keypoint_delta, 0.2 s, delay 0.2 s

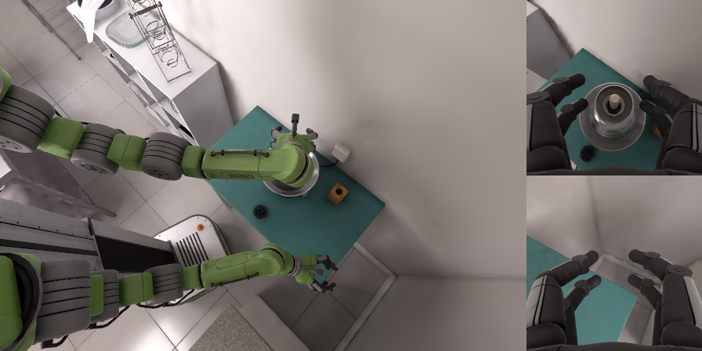R 188 957 -5, 80 57 -19, -23 0 -97, 36, tips 19 -26 146, 18 26 146, -18 26 147, -18 -26 147. L 64 695 397, 9 70 71, 99 -1 -12, 72, tips 18 44 147, 18 -44 146, -18 -44 146, -18 44 146. Base. Camera 1065, -4 93 36, 100 4 0

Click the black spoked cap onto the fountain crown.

R456502538497506517501506507t500500500i500500500m500500500r500500500 L496477489t500500500i500500500m500501500r500500500 B500500500
